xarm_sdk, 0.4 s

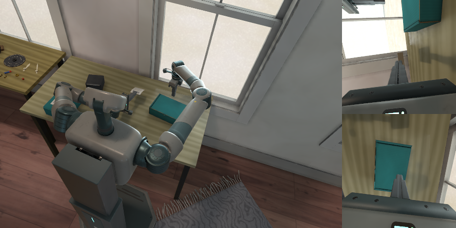R 753 -65 954, 0 0 -100, 100 -6 0, 0. L 649 194 933, 98 -5 -21, -21 -3 -98, 0. Base. Camera -386 -384 2178, 61 17 -77, 39 -92 11
right.set_servo_cartesian([752.9, -64.9, 954.3, 180.0, 0.0, 86.6])
right.set_gripper_position(0)
left.set_servo_cartesian([649.1, 194.0, 932.6, -101.9, -2.3, -92.4])
left.set_gripper_position(2)
base.move(0.0, 0.0, 0.0)

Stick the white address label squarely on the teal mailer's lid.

right.set_servo_cartesian([752.7, -64.8, 954.4, 179.9, 0.0, 86.6])
left.set_servo_cartesian([661.8, 70.2, 932.6, -101.8, -2.4, -97.5])
